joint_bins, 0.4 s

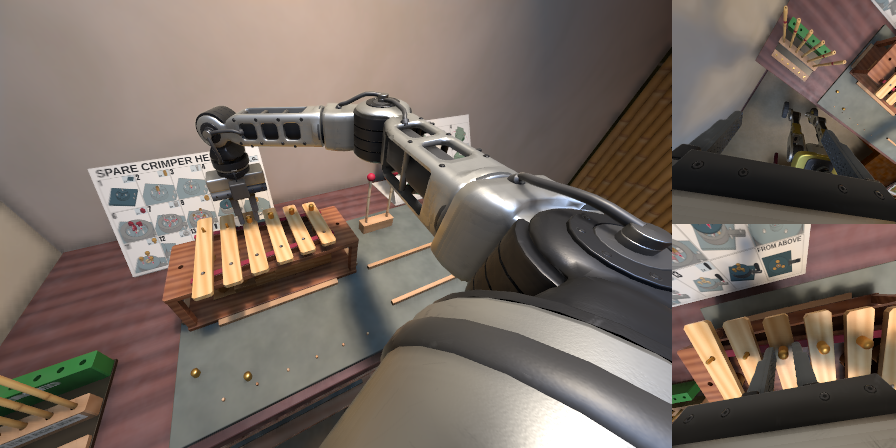R joints 93 35 -96 71 -86 87 59, 549 -220 187, 0 0 -100, -38 -93 0, 24. L joints -14 136 37 96 136 -98 30, 371 291 454, 0 0 -100, 0 -100 0, 110. Torso joints 481. Base. Head -46 40. Camera 99 -61 524, 53 -55 -64, -72 -70 0

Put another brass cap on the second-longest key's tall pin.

133 128 130 130 130 133 129 55 128 128 128 128 128 128 128 255 128 128 128 128 128 128
